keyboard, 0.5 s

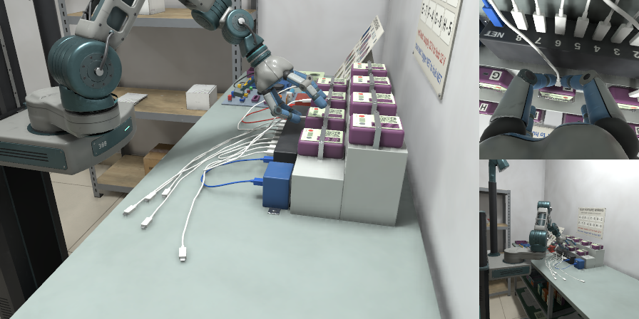R 150 353 998, 60 77 -23, 69 -34 64, 83, tips 0 -20 157, 16 0 156, 0 83 158, -87 0 158. Base. Camera 1276, 0 44 90, 100 1 0

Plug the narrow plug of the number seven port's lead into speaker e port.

> a3 z12 thumb 0 -29 5 index 31 0 13
